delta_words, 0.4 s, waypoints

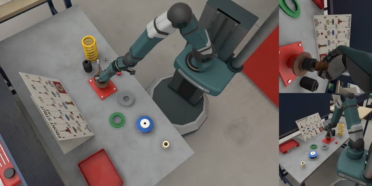R -150 1218 618, -48 77 43, -66 0 -75, 27, tips 15 23 124, 21 66 126, 4 64 125. Base. Camera 1372, 5 92 39, 100 -6 0

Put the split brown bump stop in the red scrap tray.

R up 66 tipaway 0 close 15t501512497i500490497m500497499 B500500500
